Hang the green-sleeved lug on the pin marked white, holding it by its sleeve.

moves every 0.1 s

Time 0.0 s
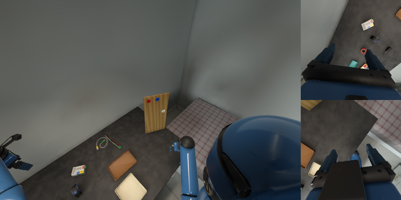C541 R549701348499595532600501498094e541657251 L333666312494599516591512460094e397631255

hold
B500500496
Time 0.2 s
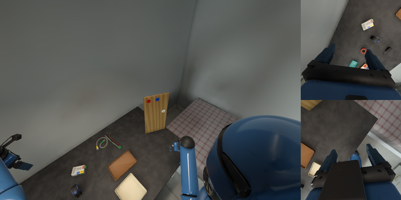C541 R549701348499595532600501498094e541657251 L333666312494599516591512460094e397631255

B501499485
B501498471
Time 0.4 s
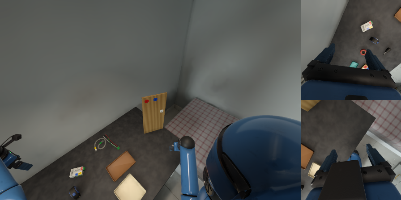C541 R550701348499595532600501498094e541657251 L333666312494598516591512461094e397631254

B502497458
B502496447
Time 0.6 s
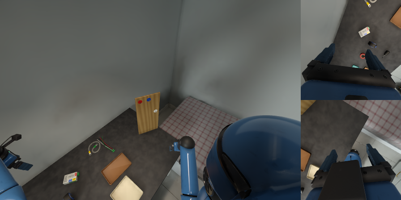C541 R550701348499595532600501498094e542657251 L333667312494598516591512461094e398631255

B503495438
B503495432
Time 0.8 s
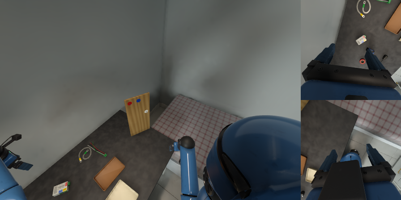C541 R549701348499595532600501498094e541657251 L333666312494599516591512460094e396631251

B503495429
B502495430
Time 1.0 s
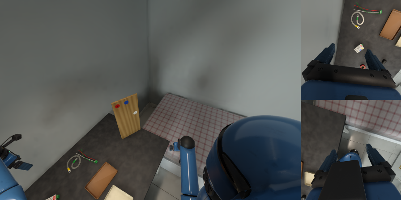C541 R549702348499595532600501498094e540657251 L333666312494599516591512460094e396630251

B502496433
B502496440
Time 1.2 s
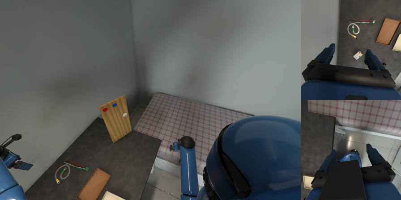C541 R549702348499595532600502498094e540657251 L333666312494599516591512460094e396630252

B502496449
B502497462
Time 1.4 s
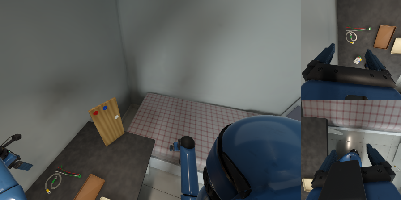C541 R549702348499595532600502498094e541657251 L333666312494599516591512460094e396631253

B501499475
B500500489
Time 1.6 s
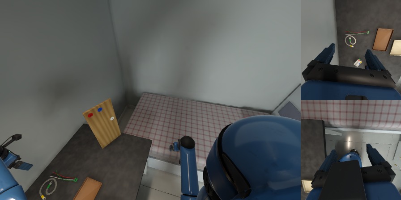C542 R549702348499595532600502498094e541657250 L333666312494599516591512460094e396630254

hold
hold
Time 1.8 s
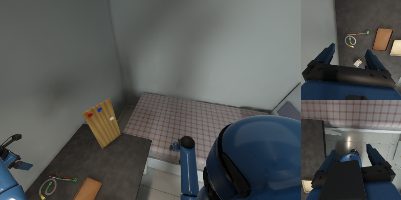C541 R549702348499595532600502498094e541657250 L333666312494599516591512460094e397631255

hold
hold
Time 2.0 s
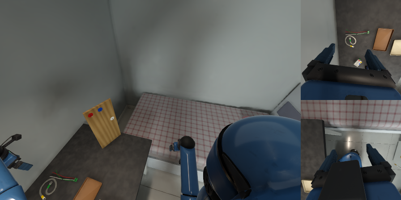C541 R549701348499595532600501498094e542657251 L333666312494598516591512461094e397631255

hold
hold
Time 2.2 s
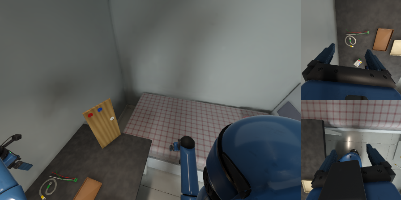C541 R549701348499595532600501498094e541657250 L333666312494599516591512461094e397631255

hold
hold
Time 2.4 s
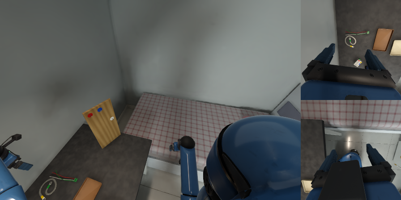C541 R549702348499595532600501498094e541657250 L333666312494599516591512460094e397631255

L497501496504499498491
L495502494508497497475
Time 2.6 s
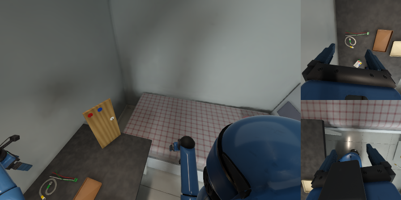C541 R549702348499595532600501498094e541657250 L332667311495598520592512462094e397631254

L495503493511496495500
L494503493513495494460
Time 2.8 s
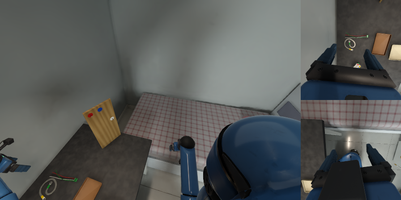C541 R549702348499595532600501498094e541657250 L331667310499596529594511466078e396632251

L494502494515495493500
L495502494516495493471
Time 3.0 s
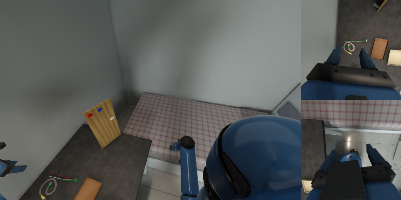C541 R549702348499595532600501498094e541657251 L330668308502592540595510471050e395634247

L494501494516494493500
L494501494516494493497
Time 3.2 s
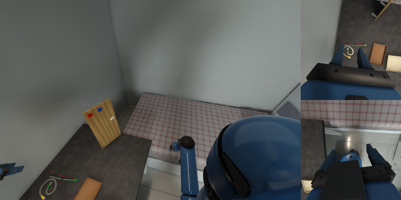C541 R549702348499595532600501498094e541657251 L329668307505586551597508477039e395635243

L495501494516495493500
L494501494516495493500
